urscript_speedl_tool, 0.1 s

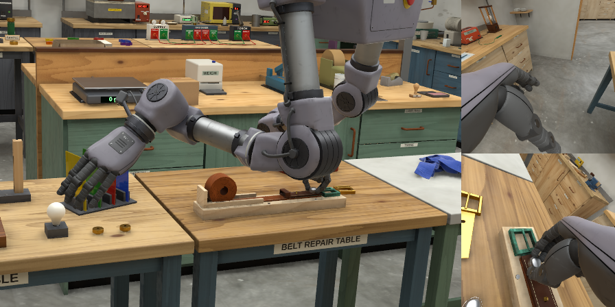R 278 626 2009, 0 100 0, 93 0 -36, 17, tips 16 31 124, 22 63 125, 5 62 125, -11 40 64, -27 38 58. L -256 434 1323, -44 87 21, 44 0 90, 96, tips 15 12 123, 26 -105 124, 5 -106 125, -16 -106 122, -40 -102 103. Base. Camera 682, 1 26 97, 100 -6 0

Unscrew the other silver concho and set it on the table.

speedl(in_tool([0.000, 0.000, 0.000, 0.00, -0.01, -1.97]), a=5) # right
rq_move(250) # right
set_thumb([0.000, 0.000, 0.000]) # right
set_index([0.000, 0.000, 0.000]) # right
set_middle([0.000, 0.000, 0.000]) # right
set_ring([0.000, 0.000, -0.015]) # right
set_little([0.000, 0.000, -0.015]) # right
speedl(in_tool([0.000, 0.000, 0.000, 0.00, 0.00, 0.00]), a=5) # left
rq_move(0) # left
set_thumb([0.000, 0.000, 0.000]) # left
set_index([0.000, 0.000, 0.000]) # left
set_middle([0.000, 0.000, 0.000]) # left
set_ring([0.000, 0.000, 0.000]) # left
set_little([0.000, 0.000, 0.000]) # left
set_base([0.000, 0.000, 0.00])
